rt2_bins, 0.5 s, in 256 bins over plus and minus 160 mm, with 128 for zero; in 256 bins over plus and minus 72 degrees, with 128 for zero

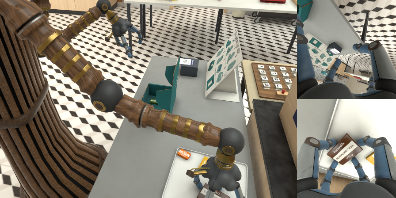R 748 -485 22, 0 0 -100, 64 77 0, 76, tips 0 -57 179, 59 0 179, 0 39 179, -59 0 179. L 447 420 212, 55 5 -83, -83 13 -54, 61, tips 0 41 179, 146 0 157, 0 -40 179, -146 0 158. Base. Camera 485 -975 841, 3 80 -60, 100 -4 0

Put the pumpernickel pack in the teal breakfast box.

0 128 128 135 128 128 128 181 128 133 127 121 128 127 128 121 126 135 129 127 128 128 128 128 128 128 175 128 128 128 128 128 128 128 128 128 128 128 128 128 128 128
